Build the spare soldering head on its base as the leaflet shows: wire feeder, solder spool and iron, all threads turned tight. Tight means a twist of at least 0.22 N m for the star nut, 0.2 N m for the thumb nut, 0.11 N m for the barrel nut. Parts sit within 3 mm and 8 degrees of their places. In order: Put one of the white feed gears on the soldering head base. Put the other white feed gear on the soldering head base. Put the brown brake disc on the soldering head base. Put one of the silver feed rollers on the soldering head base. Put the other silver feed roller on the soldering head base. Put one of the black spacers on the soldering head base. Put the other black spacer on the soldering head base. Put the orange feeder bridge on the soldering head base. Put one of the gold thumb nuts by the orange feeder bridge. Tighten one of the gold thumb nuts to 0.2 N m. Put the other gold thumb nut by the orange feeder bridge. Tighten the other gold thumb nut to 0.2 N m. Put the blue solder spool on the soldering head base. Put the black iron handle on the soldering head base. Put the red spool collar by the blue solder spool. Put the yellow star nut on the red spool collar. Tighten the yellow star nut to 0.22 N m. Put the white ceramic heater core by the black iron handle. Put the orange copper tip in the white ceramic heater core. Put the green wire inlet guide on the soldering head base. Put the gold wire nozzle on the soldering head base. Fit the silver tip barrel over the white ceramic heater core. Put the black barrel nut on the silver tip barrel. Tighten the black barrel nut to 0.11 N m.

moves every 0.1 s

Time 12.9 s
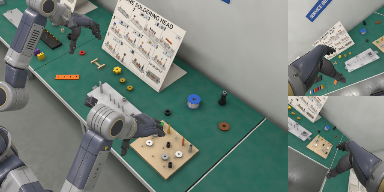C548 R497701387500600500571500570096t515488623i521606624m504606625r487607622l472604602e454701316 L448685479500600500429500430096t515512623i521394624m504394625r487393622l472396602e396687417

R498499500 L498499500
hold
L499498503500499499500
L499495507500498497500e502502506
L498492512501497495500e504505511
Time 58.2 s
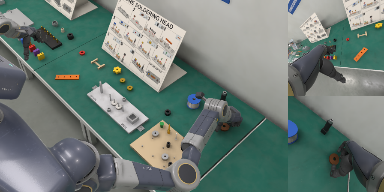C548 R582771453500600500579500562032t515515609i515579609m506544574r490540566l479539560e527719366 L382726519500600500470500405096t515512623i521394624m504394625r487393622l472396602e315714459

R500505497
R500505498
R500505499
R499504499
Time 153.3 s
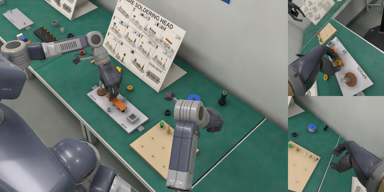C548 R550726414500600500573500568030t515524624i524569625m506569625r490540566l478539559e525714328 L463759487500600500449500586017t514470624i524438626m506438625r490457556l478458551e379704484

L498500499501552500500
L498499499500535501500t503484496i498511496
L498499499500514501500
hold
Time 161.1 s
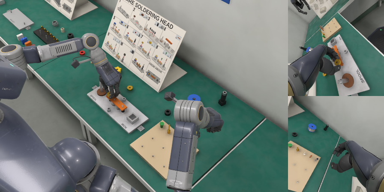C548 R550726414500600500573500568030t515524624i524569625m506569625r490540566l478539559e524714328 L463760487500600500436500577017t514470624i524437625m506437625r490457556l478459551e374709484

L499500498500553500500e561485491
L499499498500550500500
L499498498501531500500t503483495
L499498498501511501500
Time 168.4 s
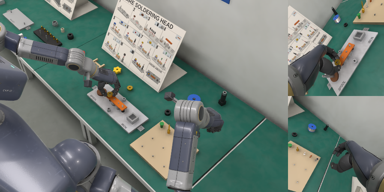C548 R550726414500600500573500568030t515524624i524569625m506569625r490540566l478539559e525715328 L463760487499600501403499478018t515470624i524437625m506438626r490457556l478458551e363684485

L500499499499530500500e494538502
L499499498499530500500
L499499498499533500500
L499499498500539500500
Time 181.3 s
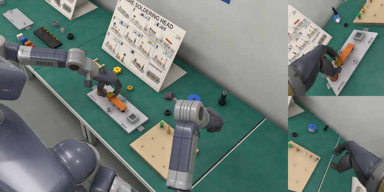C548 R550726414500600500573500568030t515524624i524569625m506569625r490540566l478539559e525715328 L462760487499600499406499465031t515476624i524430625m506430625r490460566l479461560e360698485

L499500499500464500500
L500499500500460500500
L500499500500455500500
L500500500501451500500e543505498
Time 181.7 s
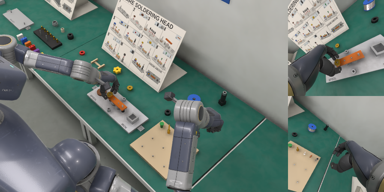C548 R550726414500600500573500568030t515524624i524569625m506569625r490540566l478539559e525714328 L463760487500600499446499416031t515476624i524430625m506430625r490460566l479461560e369699485

L499500500501448500500
L499499500500447501500e552507490
L499500499499446501500
L498500499500446501500e549505483
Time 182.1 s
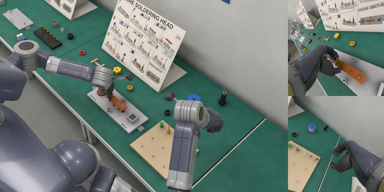C548 R550726414500600500573500568030t515524624i524569625m506569625r490540566l478539559e525715329 L463760487501600499524499403031t515476624i524430625m506430625r490460566l479461560e391703482

L497501498500446502500e545488482
L498500498499447501500e542477481
L499499499500448501500e537478479
L500499500500465500500t504500500e524486485
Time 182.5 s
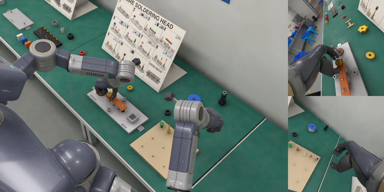C548 R550726414500600500573500568030t515524624i524569625m506569625r490540566l478539559e525715328 L462760486500600500585501447029t509475624i524430625m506430625r490460566l479461560e409696474

L501499501500486499500t508501500
L499500500t504501500
Lt501500500
Lt499500500
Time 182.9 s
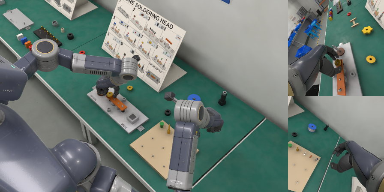C548 R550726414500600500573500568030t515524624i524569625m506569625r490540566l478539559e525715329 L463760487500600500588500452031t516476624i524430625m506430625r490460566l479461560e411694473

hold
Lt499496500i500505500m500505500
hold
Lm500505500
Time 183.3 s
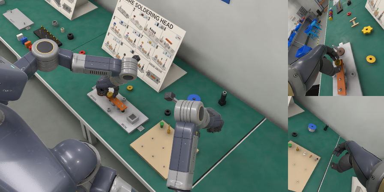C548 R550726414500600500573500568030t515524624i524569625m506569625r490540566l478539559e525715328 L463760487500600500588500452023t515473624i524434625m506434625r490460566l479461560e411694473

Lt500496500i500505500m500505500
Li500505500m500505500
Lt500501500i500502500m500502500
Lt501491498i499504499m500504498r500500499l500500499
Lt502478492i498509496m499509495r500500497l500500497
Lt504467486i497515494m499515492l501500497
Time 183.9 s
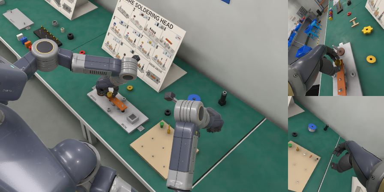C548 R550726414500600500573500568030t515524624i524569625m506569625r490540566l478539559e525715328 L463760487500600500588500452018t515471624i524437625m506438625r490460565l479461559e411694473

Lt504469487i497515494r500500497
L498499500500508500500t504469487i497516494m500515493r500500497l501499498
L498499500500529500500l501500498e486489509
L499499501500547500500r500500497l500500498
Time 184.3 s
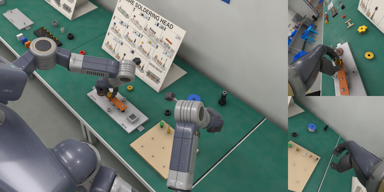C548 R550726414500600500573500568030t515524624i524569625m506569625r490540566l478539559e525715328 L463760487500600500576500435017t516469624i524437625m507438624r491460561l479460555e408692474

L499499501500553500500t503470487r500500497l500500498e470483516
L499499500500553499500
L499499500500552499500r499499498l500499498e460486515
L500499500500553500500e456486513
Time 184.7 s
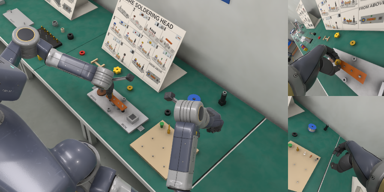C548 R550726414500600500573500568030t515524624i524569625m506569625r490540566l478539559e525715329 L462760487500600500505500400017t516469624i524437625m507438624r490460558l479460553e392685481

L500499500500553500500e455489510
L500499499499552499500r500499498l500499499
L500499499499551499500e457495504
L499500498500548499500e468489500
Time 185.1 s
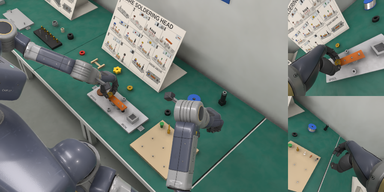C548 R550726414500600500573500568030t515524624i524569625m506569625r490540566l478539559e525715328 L462760487499600499431499428017t516469624i524437625m507438624r490459557l478459552e372681485

L499500498500539499500t502470487r500498499l500499499
L500499498499531500500
L500499498499528500500e490507501
L499499498500528499500
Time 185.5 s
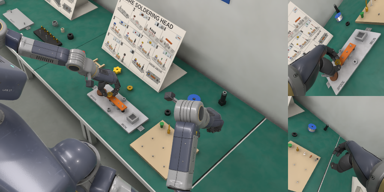C548 R550726414500600500573500568030t515524624i524569625m506569625r490540566l478539559e525715328 L463760487499600500404499472017t516469624i524437625m507438624r490457556l478458551e364680484

L499499498500529499500e490539504
L500499498500530500500e493552503
L499499497500531500500e501553499
L499499498500536500500e513547497
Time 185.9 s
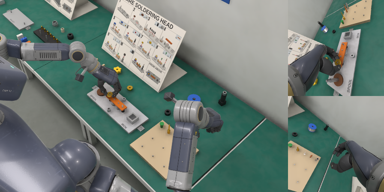C548 R549726414500600500573500568030t515524624i524569625m506569625r490540566l478539559e525715328 L463760487500600500401500517017t516469624i524437625m507438625r490457556l478458551e361700485

L499500498500544500500
L499499497500541500500
L499499497500530500500
L498499497500522500500
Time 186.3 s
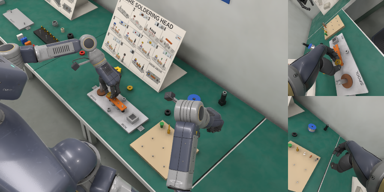C548 R550726414500600500573500568030t515524624i524569625m506569625r490540566l478539559e525715328 L463760487500600500425500567016t517469624i524437625m507439625r490457556l478458551e372708484

L498499497500519501500
L498499497500519501500e522494498
L498499497500519501500t500469487m498514494
L497499497500518501500
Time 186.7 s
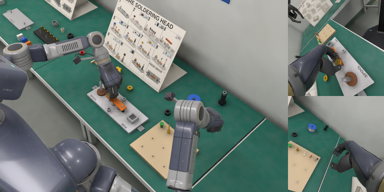C548 R550726414500600500573500568030t515524624i524569625m506569625r490540566l478539559e525715328 L463760487500600500447500585016t518470624i523437625m506439624r490457556l478458551e381707483

L497499497500518501500
L498499498501519501500t498469487m501512495
L498499498501519500500
L498499498500515500500
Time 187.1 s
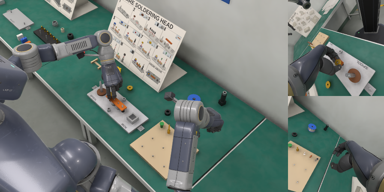C548 R550726414500600500573500568030t515524624i524569625m506569625r490540566l478539559e525715328 L463760487501600500472500596016t518470624i523437625m505440625r490457556l478458551e390706481

Lt496469487i498515495m500512494
L497499498
L497499498501501501500
hold
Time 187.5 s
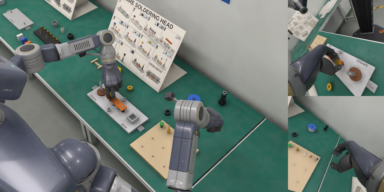C548 R550726414500600500573500568030t515524624i524569625m506569625r490540566l478539559e525715328 L463760487501600500478501597016t518470624i523437625m505440625r490457556l478458551e392705481

L498499499500500500500t494469486
hold
hold
hold
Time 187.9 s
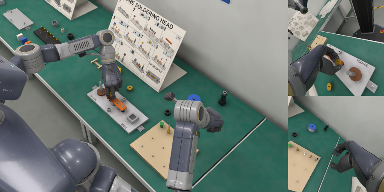C548 R550726414500600500573500568030t515524624i524569625m506569625r490540566l478539559e525715328 L463760487501600499477501597016t518469624i523437625m505440625r490457556l478458551e392706481

L499499499500500500500t494470487
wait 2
Lt493470487
Lt497479492i499511496m500508496
Lt498494498i500503499m500503499
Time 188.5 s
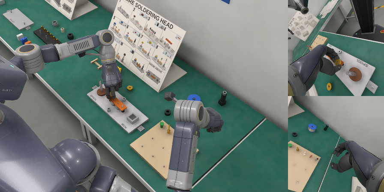C548 R550726414500600500573500568030t515524624i524569625m506569625r490540566l478539559e525715328 L463760487502600499477502597016t518470624i524437625m505440625r490457556l478458551e392706481

Lt500501500i500499500m500499500
Lt500502500i499498500m500498500
Lt499503500i499496500m500496500
Lt499503500i500495500m500494500
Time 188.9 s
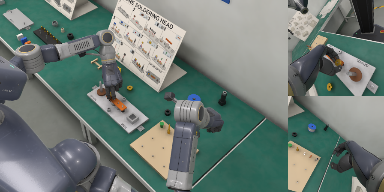C548 R550726414500600500573500568030t515524624i524569625m506569625r490540566l478539559e525715328 L463760487502600499477502597023t518473624i523434625m505437625r490457556l478458551e392706481

Lt497504500m501493500r500501502l500500503
L498500500r500502506l501502505
Lr500502505l501503506
L497500499501500501500t499500500m501499500r500503504l500501503
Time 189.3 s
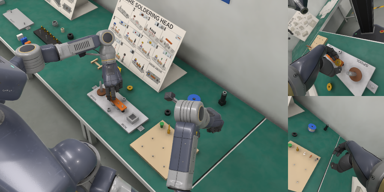C548 R550726414500600500573500568030t515524624i524569625m506569625r490540566l478539559e525715328 L463760487501600499477501597031t516477624i524430625m506431625r490459561l479460556e392706481

L497500498501496502500r500502503l500500502
L498499499501480501500r500501503l500500502
L498500500501463500500e458508510
L498499500500456500500r500500502
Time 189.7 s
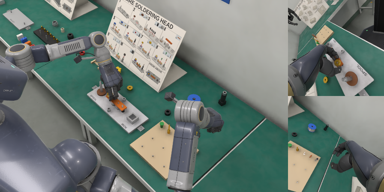C548 R550726414500600500573500568030t515524624i524569625m506569625r490540566l478539559e525715328 L463760487499600501442499582030t515476624i524430625m506431625r490461564l478460558e382707483

L498499500500455499500r500499502l500500501
L499499500500455499500e458500502
L499499499500459499500
L499499498500476499500l501501501
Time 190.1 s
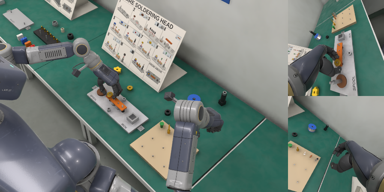C548 R550726414500600500573500568030t515524624i524569625m506569625r490540566l478539559e525714328 L462760487499600500405499533030t515476624i524431625m506431625r490460566l478460559e364707484

hold
hold
hold
L499500500500500500500t500496500i500503500m500504500
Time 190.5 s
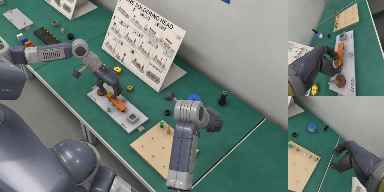C548 R550726414500600500573500568030t515524624i524569625m506569625r490540566l478539559e525715328 L463760487500600500405500530030t515476624i524431625m506431625r490460566l479461560e363707484

L499500500500499500500
Li500504500m500504500
Lt500497500i500504500m500504500
Lt500497500m500504500
Lt500502500i500504500m500499500
Lt500496499i500502500m500502499
Lt501483495i499507498m500508497r500500498l500500498
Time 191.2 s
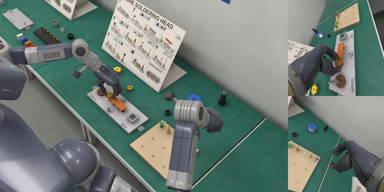C548 R550726414500600500573500568030t515524624i524569625m506569625r490540566l478539559e525714328 L463760487500600500404500530022t515473624i524437625m506435625r490460566l479461560e363707484

Lt503471490i498513495m499514494r500500497
L499499500500501500500t502478493i498510496m499511496l501500497
L499499499500507500500i498511497m499512496r500500497
L499499499500513500500t501479493i498511497r500500497l501499497
